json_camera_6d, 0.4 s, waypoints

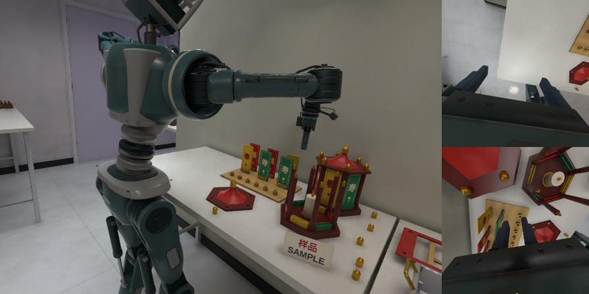R 335 -5 930, -9 96 27, -31 23 -92, 26. L -267 -297 1261, -8 96 27, 71 25 -66, 110. Base. Camera 463, 9 -96 -27
{"right": {"position": [0.335, -0.005, 0.930], "rotation": [0.945, 0.166, -0.282, -0.315, 0.233, -0.920], "gripper": 0.026}, "left": {"position": [-0.267, -0.297, 1.261], "rotation": [0.696, -0.144, 0.703, 0.714, 0.246, -0.656], "gripper": 0.110}, "base": [0.000, 0.000, 0.000]}

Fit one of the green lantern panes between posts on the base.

{"right": {"position": [0.307, 0.002, 1.024], "rotation": [0.737, 0.251, -0.628, -0.670, 0.151, -0.727], "gripper": 0.026}, "left": {"position": [-0.267, -0.297, 1.261], "rotation": [0.695, -0.134, 0.706, 0.713, 0.253, -0.654], "gripper": 0.110}, "base": [0.000, 0.000, 0.000]}
